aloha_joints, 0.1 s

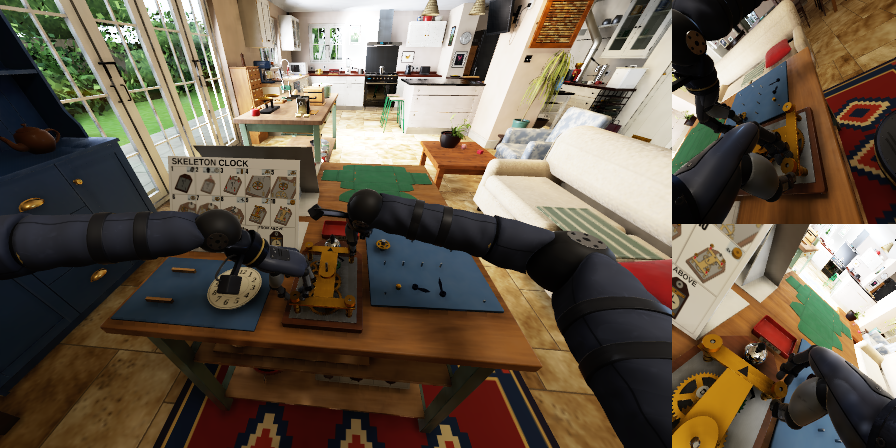R joints 87 20 -87 91 52 -80 74, 609 -11 86, 0 1 -100, 100 2 0, 29, tips 15 25 124, 24 68 125, 7 69 125, -10 41 65, -22 39 59. L joints 107 55 -112 121 100 -42 -9, 441 119 85, 0 0 -100, -34 94 0, 16, tips 14 -30 124, 24 -62 125, 5 -61 124, -10 -41 57, -21 -40 52. Torso joints 580. Base. Camera 137 6 514, 80 5 -60, 6 -100 0
[1.873, 0.965, -1.955, 2.120, 1.742, -0.726, -0.158, 0.17, 0.014, -0.030, 0.124, 0.024, -0.062, 0.125, 0.005, -0.061, 0.124, -0.010, -0.041, 0.057, -0.021, -0.040, 0.052, 1.517, 0.341, -1.523, 1.592, 0.905, -1.388, 1.285, 0.30, 0.015, 0.025, 0.124, 0.024, 0.068, 0.125, 0.007, 0.069, 0.125, -0.010, 0.041, 0.065, -0.022, 0.039, 0.059, 0.580, 0.000, 0.000, 0.000]

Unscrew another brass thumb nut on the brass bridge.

[1.917, 0.966, -1.996, 2.232, 1.379, -0.736, 0.432, 0.01, 0.018, -0.047, 0.119, 0.022, -0.052, 0.122, 0.005, -0.055, 0.122, -0.011, -0.042, 0.057, -0.021, -0.041, 0.051, 1.519, 0.244, -1.521, 1.516, 0.878, -1.593, 1.541, 0.30, 0.015, 0.025, 0.124, 0.024, 0.068, 0.125, 0.007, 0.069, 0.125, -0.009, 0.041, 0.065, -0.021, 0.039, 0.059, 0.580, 0.000, 0.000, 0.000]
